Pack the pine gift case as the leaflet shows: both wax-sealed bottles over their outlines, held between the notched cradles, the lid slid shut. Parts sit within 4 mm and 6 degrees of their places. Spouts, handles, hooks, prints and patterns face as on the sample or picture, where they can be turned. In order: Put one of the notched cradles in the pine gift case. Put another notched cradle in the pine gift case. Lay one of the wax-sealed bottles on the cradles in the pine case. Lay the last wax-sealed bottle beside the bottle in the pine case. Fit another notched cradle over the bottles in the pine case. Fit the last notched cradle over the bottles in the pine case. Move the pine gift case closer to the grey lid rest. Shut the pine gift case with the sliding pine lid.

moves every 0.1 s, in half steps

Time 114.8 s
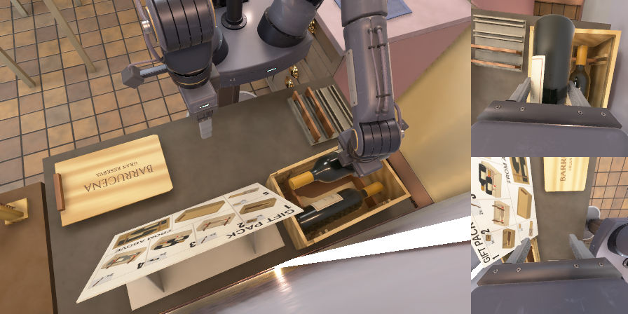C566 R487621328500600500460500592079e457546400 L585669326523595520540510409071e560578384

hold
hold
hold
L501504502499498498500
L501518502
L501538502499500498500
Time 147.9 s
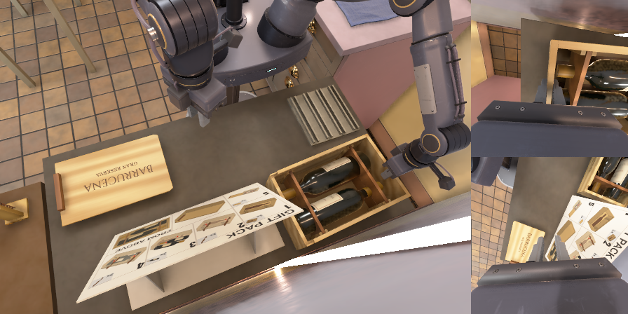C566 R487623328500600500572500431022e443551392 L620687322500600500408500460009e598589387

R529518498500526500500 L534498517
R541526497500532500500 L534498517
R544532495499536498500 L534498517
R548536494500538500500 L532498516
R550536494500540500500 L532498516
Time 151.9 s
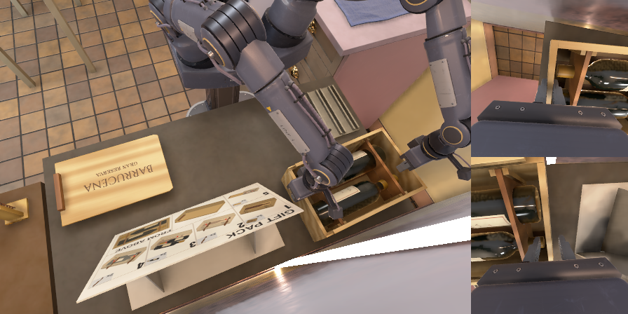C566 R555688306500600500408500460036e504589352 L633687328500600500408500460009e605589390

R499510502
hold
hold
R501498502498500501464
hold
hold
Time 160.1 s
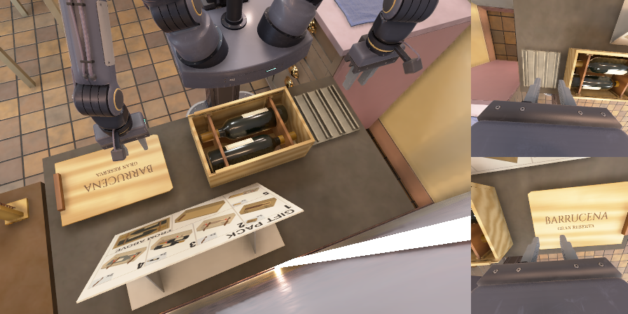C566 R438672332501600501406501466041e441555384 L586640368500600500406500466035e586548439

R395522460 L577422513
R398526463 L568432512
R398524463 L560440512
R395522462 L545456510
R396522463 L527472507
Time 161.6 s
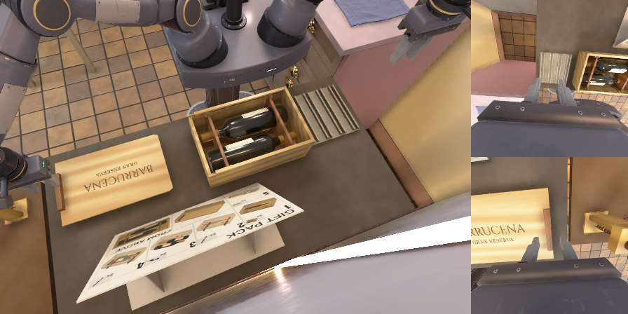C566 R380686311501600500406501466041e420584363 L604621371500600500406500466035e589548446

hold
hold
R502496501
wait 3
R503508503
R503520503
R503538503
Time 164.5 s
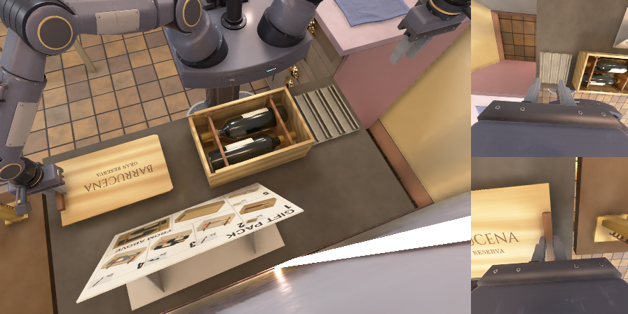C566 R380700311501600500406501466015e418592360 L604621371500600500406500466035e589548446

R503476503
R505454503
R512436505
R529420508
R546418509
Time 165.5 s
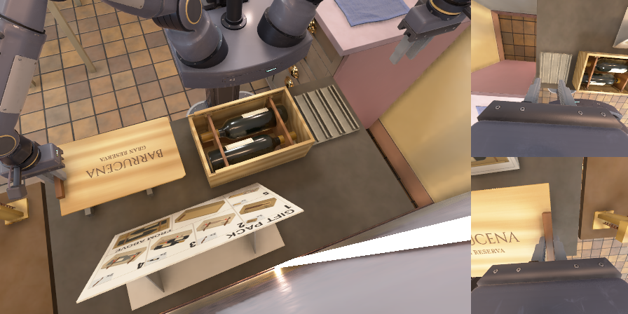C566 R393674313500600500406500466015e427572369 L604621371500600500406500466035e589548446

hold
R501496504
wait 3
R514498504
R527500507
R546502509501500496500
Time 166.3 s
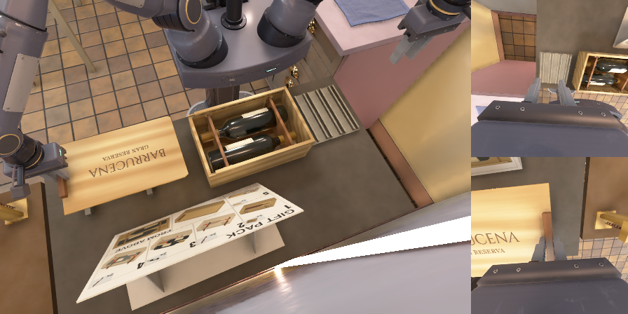C566 R395674314500600500406500466015e428570370 L604621371500600500406500466035e589548446

R560506512
R562512511
R555516511
R540518509499500498500
R526516509500500500500
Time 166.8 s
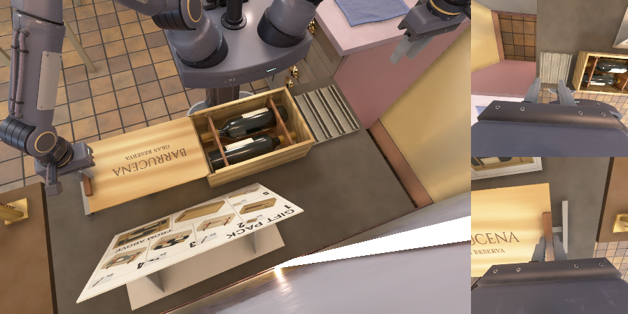C566 R409679316500600499406500466015e433567370 L604621371500600500406500466035e589548446

R522510510
R524502512
R526498511
R526496511
R529496513
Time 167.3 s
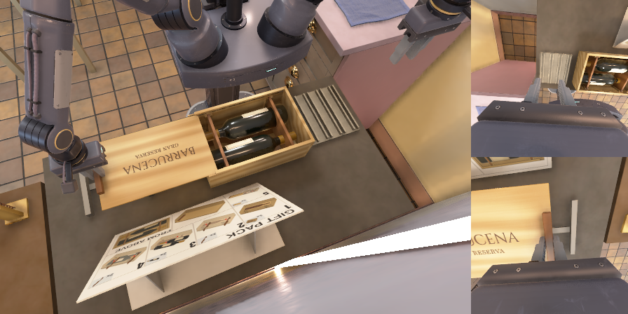C566 R415680318500600500406500466015e435566371 L604621371500600500406500466035e589548446

R533496513
R545498518
R561498524501500498500
R577498530501500496500
R589498535
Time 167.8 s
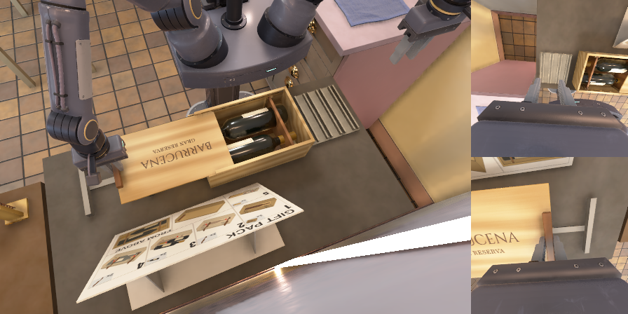C566 R428680323501600500406500466015e439562373 L604621371500600500406500466035e589548446

R594498537
R589496535
R589498535
R589498535
R591498534
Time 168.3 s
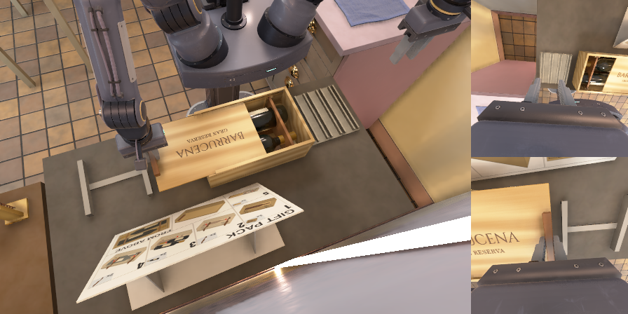C566 R452680332501600500406501466015e447557377 L604621371500600500406500466035e589548446

R591496534
R592498536
R587498535
R575498530503498495500
R556498521
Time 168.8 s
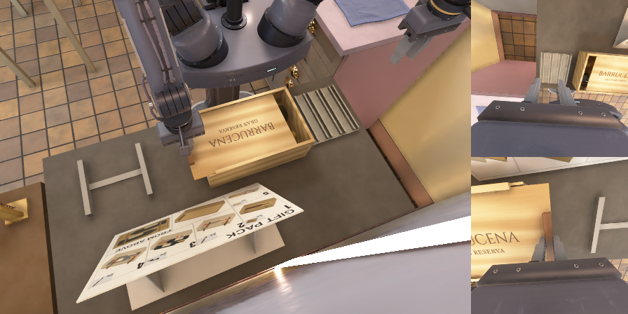C566 R475680340501600500406501466015e456555377 L604621371500600500406500466035e589548446

R538498516501500498500
R526498511
R521498508
R519498509
R515498508
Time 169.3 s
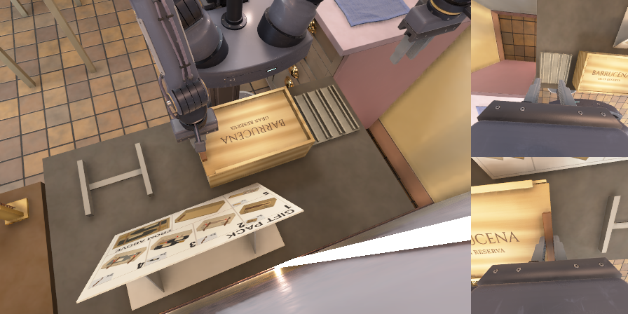C566 R482681343501600500406501466015e460554377 L604621371500600500406500466035e589548446

R510498505
R506498505
hold
hold
R506496505499500498519
R506494505
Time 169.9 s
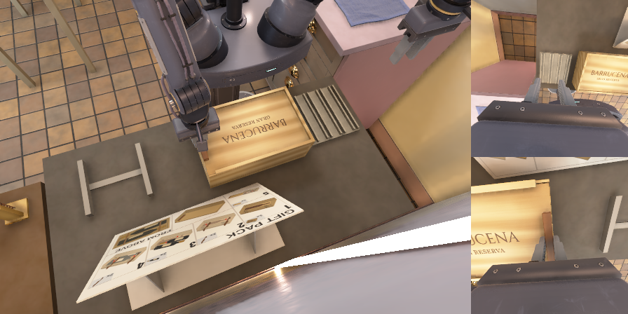C566 R483680343501600500406501466015e461554377 L604621371500600500406500466035e589548446

hold
hold
hold
hold
hold
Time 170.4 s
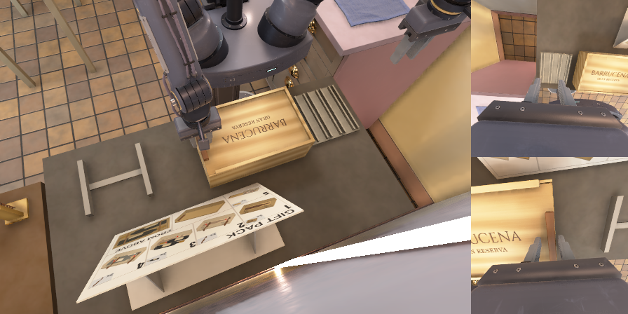C566 R484680343502600500406502466034e460554377 L604621371500600500406500466035e589548446

R498500501500500500500
hold
R499498502
hold
R499496502500500500540
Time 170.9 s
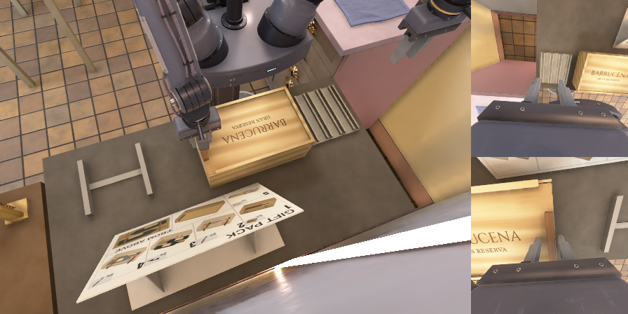C566 R484680343502600500406502466034e460554378 L604621371500600500406500466035e589548446

R499488502500500500540
R499472502500500500540
R497448503500500500540
R493426510500500500537
R489414534
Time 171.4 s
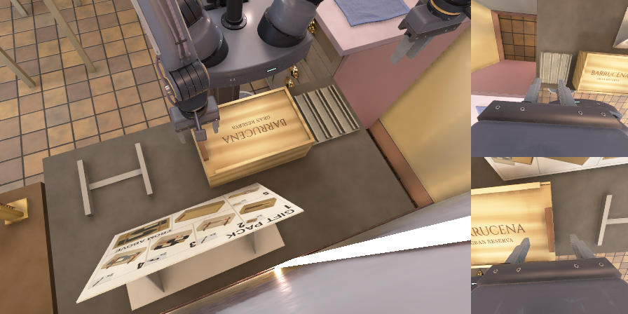C566 R482667345502600500406502466089e455551386 L604621371500600500406500466035e589548446

R484414559
R484426567
R485438565
R489456549
R492474531
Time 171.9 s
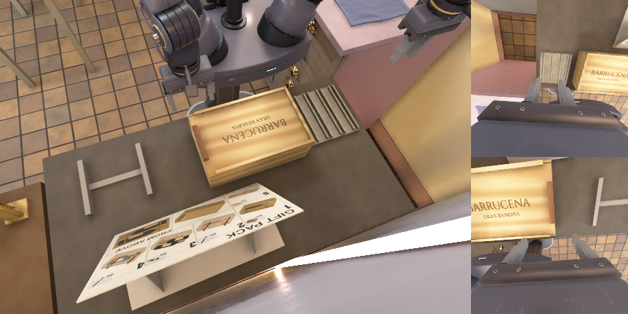C566 R479651359502600500406502466090e439549410 L604621371500600500406500466035e589548446

R496488516
hold
hold
hold
hold
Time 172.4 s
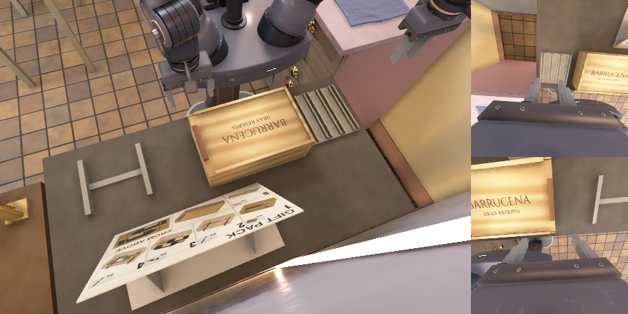C566 R479650360502600500406502466090e437549412 L604621371500600500406500466035e589548446

hold
hold
hold
hold
hold
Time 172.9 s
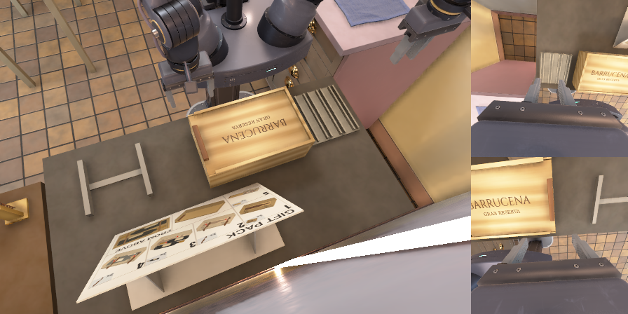C566 R479650360502600500406502466090e437549412 L604621371500600500406500466035e589548446

done
